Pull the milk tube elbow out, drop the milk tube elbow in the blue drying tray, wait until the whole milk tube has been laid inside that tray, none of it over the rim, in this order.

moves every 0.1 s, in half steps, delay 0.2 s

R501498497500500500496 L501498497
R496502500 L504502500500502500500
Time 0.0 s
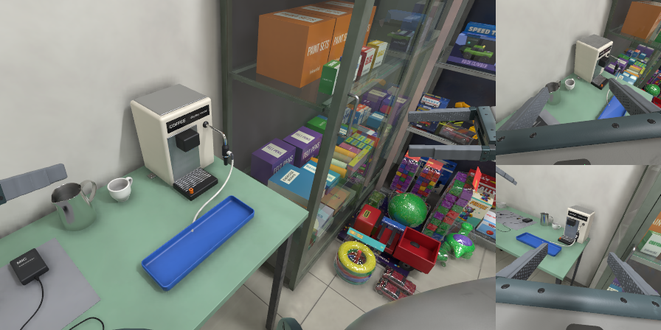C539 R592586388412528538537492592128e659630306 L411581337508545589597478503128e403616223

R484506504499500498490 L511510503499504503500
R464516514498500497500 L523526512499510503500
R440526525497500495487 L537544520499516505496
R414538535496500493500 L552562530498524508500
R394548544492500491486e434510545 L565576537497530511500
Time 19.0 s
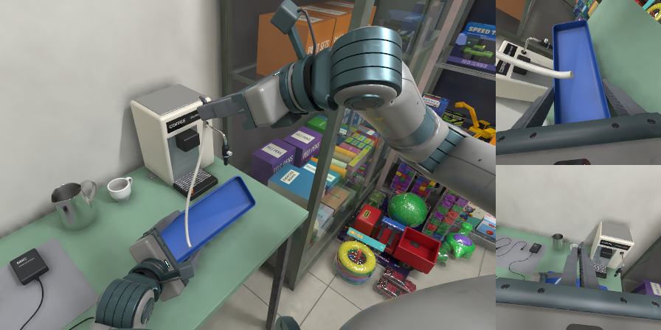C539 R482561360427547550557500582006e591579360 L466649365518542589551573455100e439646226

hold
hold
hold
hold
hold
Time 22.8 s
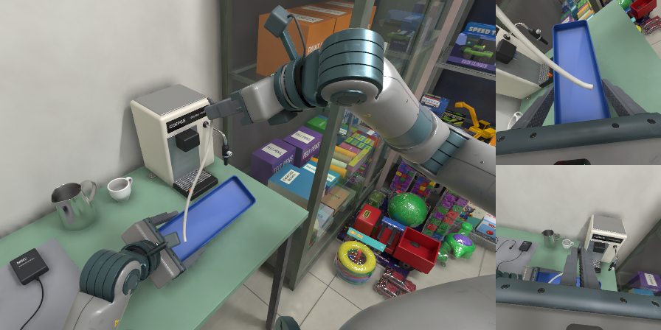C539 R484567370433551554563500578006e593580360 L466648364528558576565547440100e431644237

R510512529498506497500 L503520494467498471500
R507510521499506498500 L503522494469498474500
R504506511499504498500 L501524495473498476500
R505502504 L504524495476498479500
L502524496480498481500
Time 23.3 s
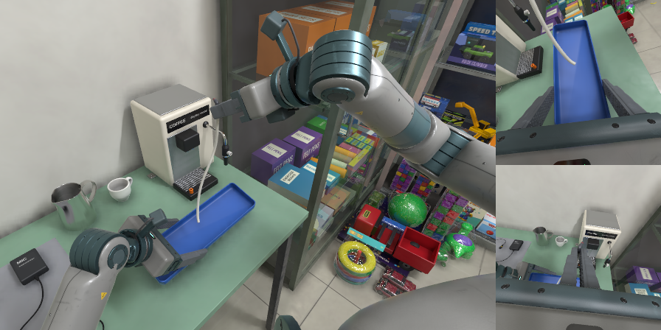C539 R486570376437554556567500575006e595581360 L467653363539568562572519433100e426642246

L502524496482498485500
L502524496
L503522498493500495516e510506506
L503516498
hold
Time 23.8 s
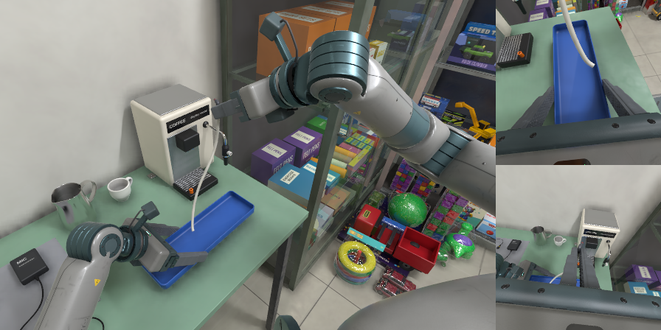C539 R486571377438554557568500574006e595581360 L467658363547571553574501433100e425642249

L502504499
hold
hold
L501498497
hold
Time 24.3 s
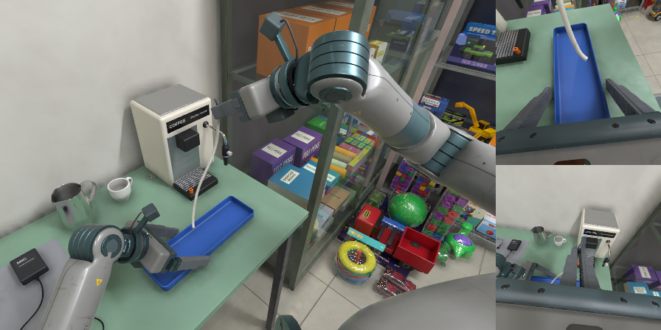C539 R486570377438554557568500574006e595581360 L467660363548571551574499433116e427643249

hold
hold
hold
hold
hold
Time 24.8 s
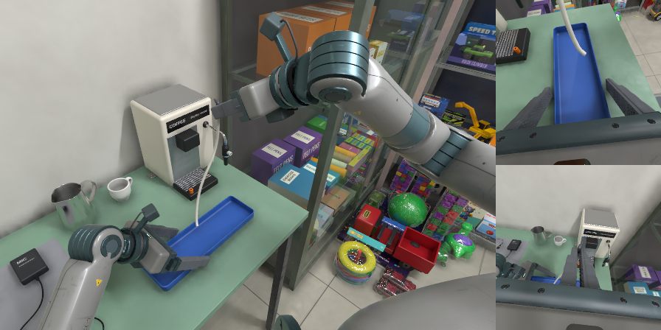C539 R486570377438554557568500574006e595581360 L467660363548571551574499433116e427643249

hold
hold
hold
hold
hold
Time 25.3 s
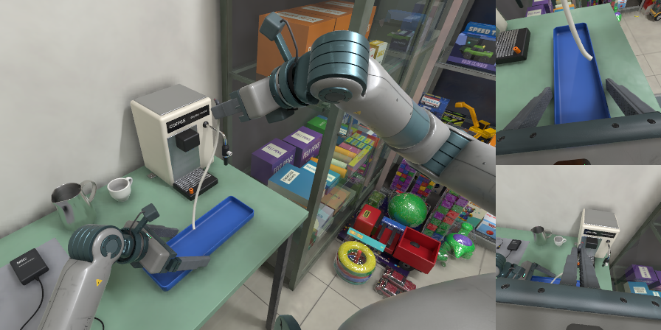C539 R486570377438554557568500574006e595581360 L467660363548571551574499433116e427643249

hold
hold
hold
hold
hold
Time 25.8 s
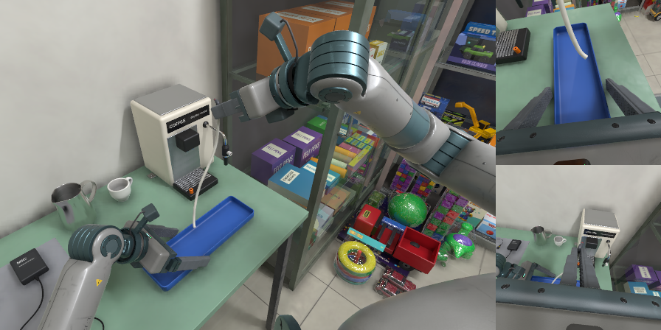C539 R486570377438554557568500574006e595581360 L467660363548571551574499433116e427643249

L501488497
L499476494
L492454491
L482436485502498499503
R501500495 L463420475503496498500
R499504489500502500500 L442416464505494497500
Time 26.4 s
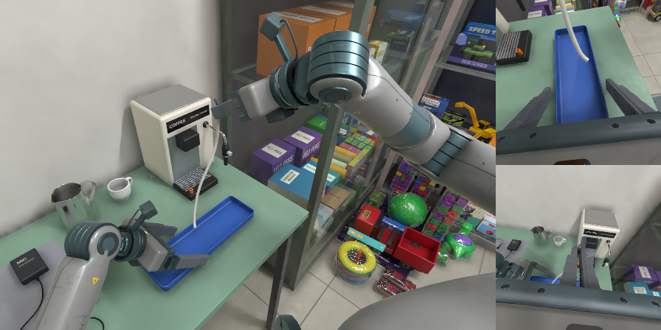C539 R486570377438554557568500574006e595581360 L467657362547571552574499433116e426642249

R494510481500506500500 L418418453509492495500e459468448
R489518472500510500500 L399424445510490494504e465468428
R485526462499512498500e466500497 L387430440512488493500e473470416
R484530456499514498500e466482501 L381432437512486493503e479470415
R483532454499516498500e465466504 L378434436511486491500
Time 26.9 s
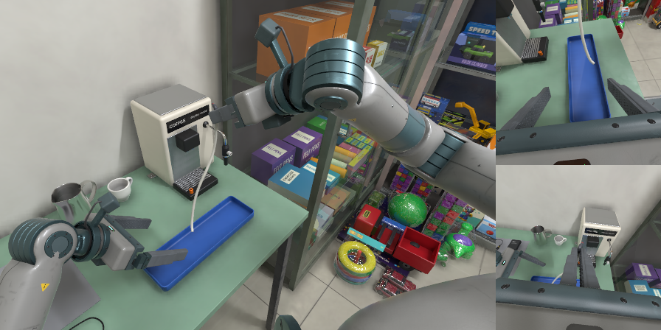C539 R485573375440554558570500572006e593582360 L453642355547568557577500437123e418636243

R482532453497516499500e464458505 L378436436511486491500
R482534453497516499500e461452504 L386440441511486491500
R481534451496516498500e455452503 L397448446510488494500
R483536450498516497500e449450499 L421458458509490495500
R484534452498516497500e445450497 L444470470505492497500
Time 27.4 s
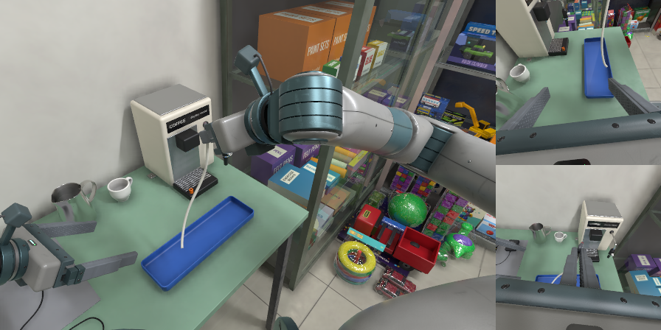C539 R481579366446555564577500564006e586577360 L430630343545560566583500444126e415631227

R483532454499516498500e447452496 L467480482
R486528460497514499500e454450496
R488522468497512499500e458454494
R493516476e473462497
Re486474499
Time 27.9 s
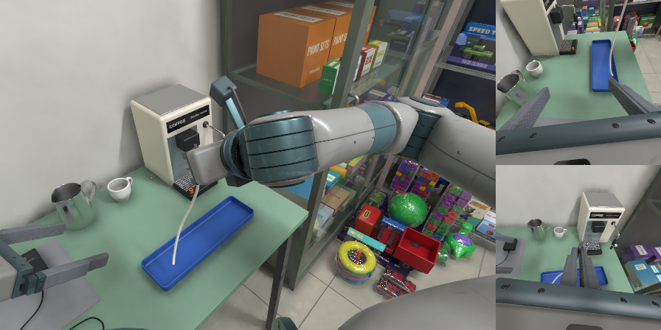C539 R477586358454557568583500556006e576567360 L420625339543558570585500447126e415629222

R500502493500502500500
hold
R502498496
hold
hold
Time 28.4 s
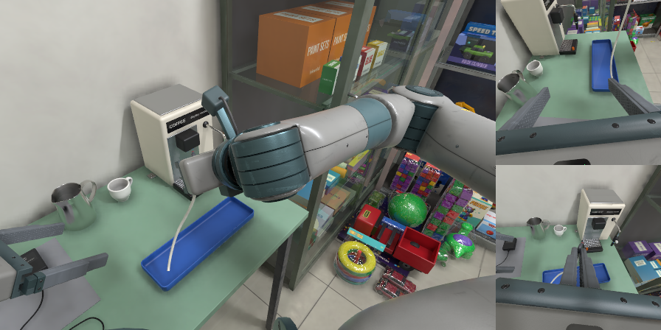C539 R476587356456557569584500554006e573562360 L420625339543558570585500448126e415629222

hold
R500506496e497498499
R497516495e495492499
R493532495e496482500
R491544501500502500500e493476500
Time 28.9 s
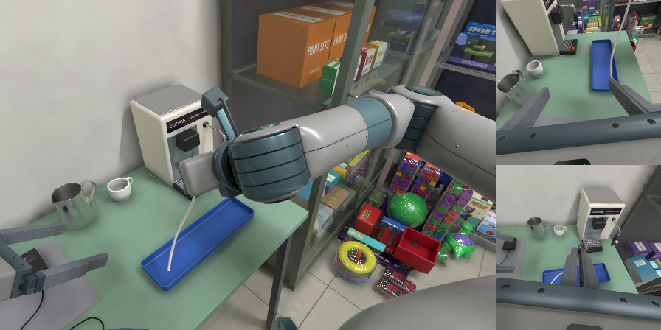C539 R476588356456557569584500554006e573562360 L420625339543558570585500448126e415629222

R491558517e498462501
R496566537500506500500e507460505
R505572562498508501500e520478507
R512576578499510503500e527504507
R519582586499514503500
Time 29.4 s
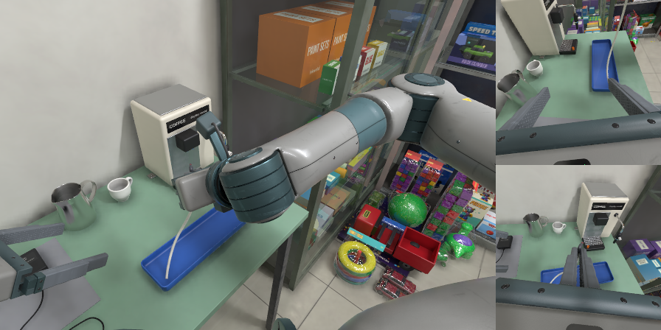C539 R474598359457557570585499552006e572557360 L420625339543558570585500448126e415629222

R523586584501516506500
R529592578500520507500
R531596570501522511500
R535600561500524512500e518584492
R538602554499526514500e511566491
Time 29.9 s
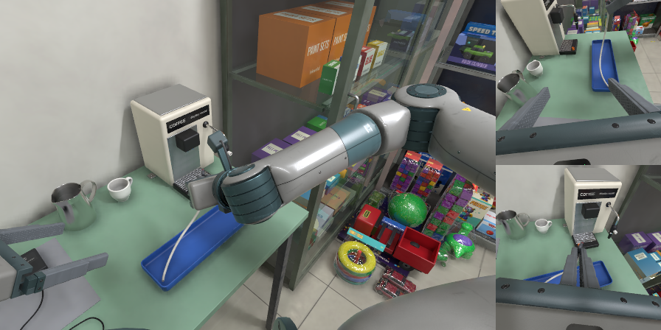C539 R477614375463556574590502543006e577562361 L420625339543558570585500448126e415629222

R539602544499528514500e498538492
R538600538498530517500e487518494
R536594528498528517500e479518491
R535588521497528515500e476518491
R534582515497526515500e481532488
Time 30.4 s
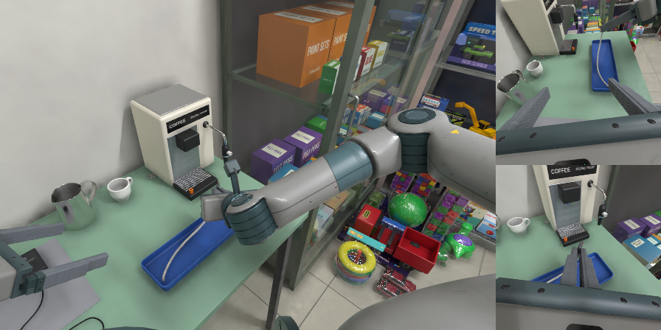C539 R484634385472553580596512526006e580573360 L420625339543558570585500448126e415629222

R533578509496526514500e485542486
R529570506496524514500e489544485
R525562504497520511500e488536486
R522548501497516511500e487526489
R516536500498512508500e491518492
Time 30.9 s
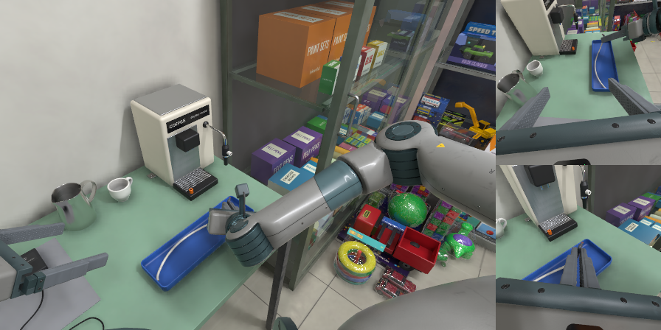C539 R490649388480553583597521509006e577579358 L420625339543558569585500448126e415629222

Re493512495
R506510499
hold
hold
hold
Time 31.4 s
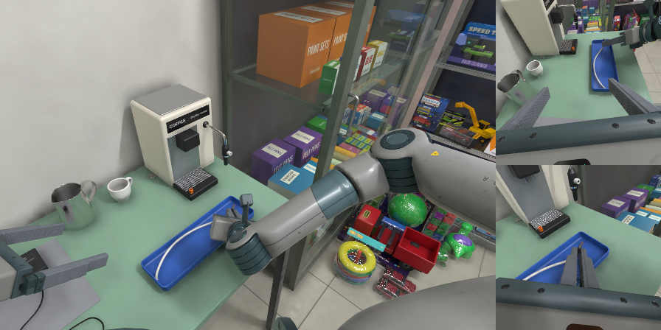C539 R492655388484553583597526503006e575582356 L420625339543558570585500448126e415629222

R502498499500500500521
hold
hold
hold
R502496496
R502490496
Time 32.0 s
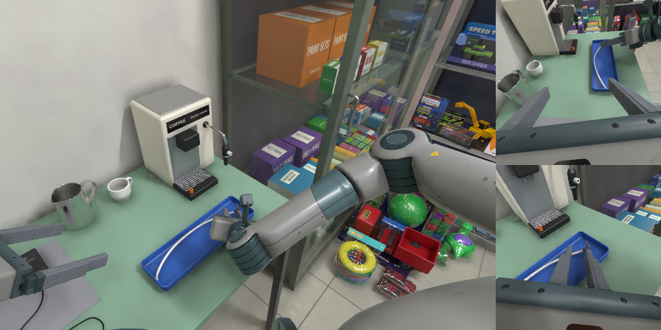C539 R492656388484553583597526503027e575582356 L420625339543558570585500448126e415629222

R503482494500500500503
R504464491
R505446488501500497516
R505424481500496493500e498446513
R507408475502492487523e497428515
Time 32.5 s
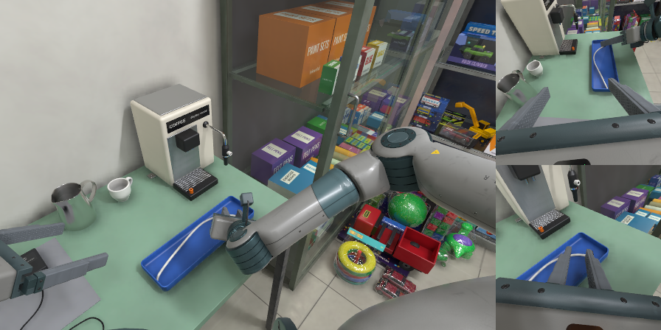C539 R492654387484553583597526503030e576581357 L420625339543558570585500448126e415629222

R509394467500486479500e496410516
R509388463500482472517e492402514
R509390460500480468500e490400510
R509400463500480468507e487404505
R507420468499484475500e493422504
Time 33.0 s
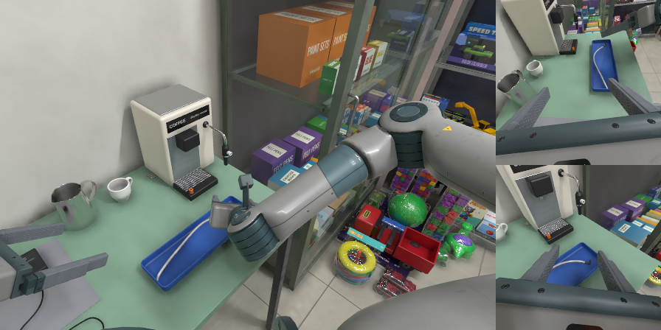C539 R493637383484554582598517508083e576568360 L420625339543558570585500448126e415629222

R508442477499490482500e494442501
R505466485499494489500
hold
hold
hold
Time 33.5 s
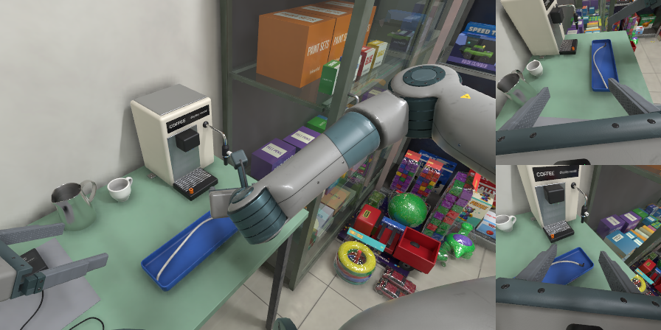C539 R494623377484557580598501518090e575554361 L420625339543558570585500448126e415629222

hold
hold
hold
hold
hold
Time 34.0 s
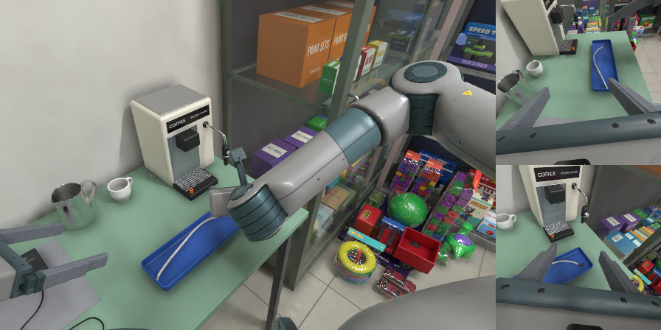C539 R494622377485558580598500519090e574553361 L420625339543558570585500448126e415629222

hold
hold
hold
hold
hold
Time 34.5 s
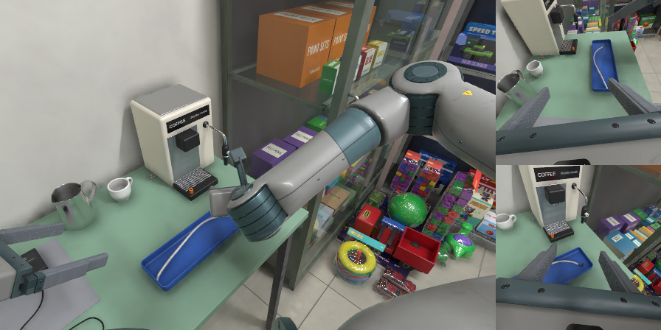C539 R494622377485558580598500519090e574553361 L420625339543558570585500448126e415629222

hold
hold
hold
hold
hold
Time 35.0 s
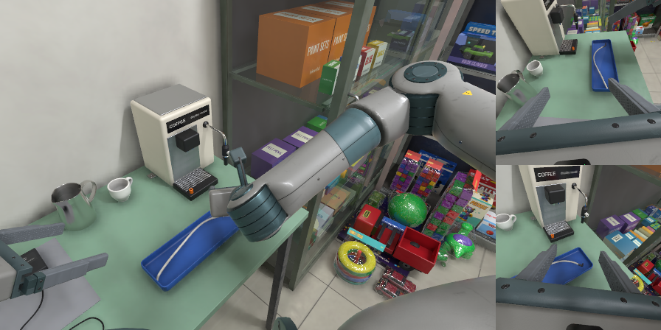C539 R494622377485558580598500519090e574553361 L420625339543558570585500448126e415629222

done
